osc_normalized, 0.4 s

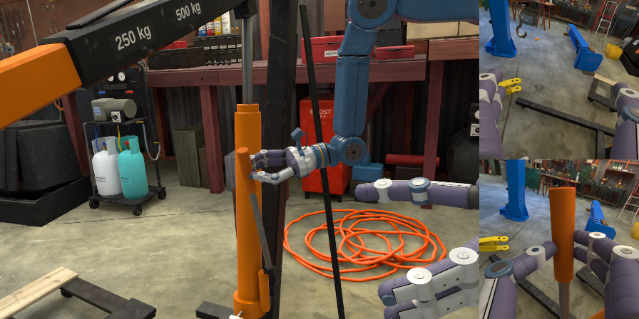R 679 -317 947, 99 7 -13, 10 -97 24, 18, tips 0 -11 142, 12 24 147, -12 23 147. L 625 232 1067, 93 -28 -24, -24 -96 17, 126, tips 0 75 145, 12 -74 147, -12 -74 147. Camera 768 522 1241, -7 -95 -29, -99 9 -7

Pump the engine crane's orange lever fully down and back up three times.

[-0.153, -0.268, 0.062, 0.210, -0.123, -0.009, 1.00, 0.000, 0.000, 0.000, 0.000, 0.000, 0.000, 0.000, 0.000, 0.000, -0.001, 0.004, 0.000, 0.000, 0.000, 0.000, -1.00, 0.000, 0.000, 0.000, 0.000, 0.000, 0.000, 0.000, 0.000, 0.000]
